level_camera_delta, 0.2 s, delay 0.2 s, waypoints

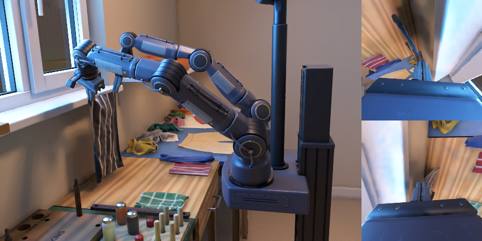R -296 213 1560, -34 94 9, 93 35 -8, 2. L -350 211 1349, -14 77 62, -77 -47 42, 2. Base. Camera 1353, -1 23 97, 100 4 0

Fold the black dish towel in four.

R500500500498504500503 L497502498520502489503 B500500500
